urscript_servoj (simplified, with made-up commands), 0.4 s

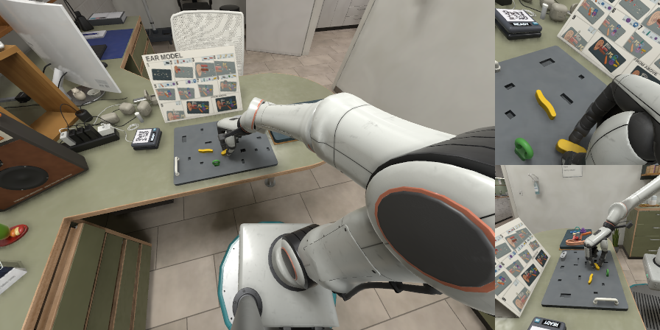R joints -20 -8 132 32 28 -48, 472 249 43, -8 16 -98, 85 53 1, 3, tips 21 48 177, 23 82 178, 9 62 99, -14 57 88, -30 57 79. Torso joints 297. Camera 12 157 602, 56 0 -83, 0 -100 0
servoj([-0.3477, -0.1378, 2.3071, 0.5644, 0.4959, -0.8291])
rq_move(250)
set_thumb([0.021, 0.048, 0.177])
set_index([0.023, 0.082, 0.178])
set_middle([0.009, 0.062, 0.099])
set_ring([-0.014, 0.057, 0.088])
set_little([-0.030, 0.057, 0.079])
set_torso([0.297])

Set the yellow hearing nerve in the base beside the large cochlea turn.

servoj([-0.2875, -0.1922, 2.2374, 0.4297, 0.6503, -0.7982])
rq_move(255)
set_thumb([0.022, 0.059, 0.174])
set_index([0.024, 0.071, 0.175])
set_middle([0.009, 0.062, 0.093])
set_ring([-0.015, 0.058, 0.082])
set_little([-0.030, 0.058, 0.074])
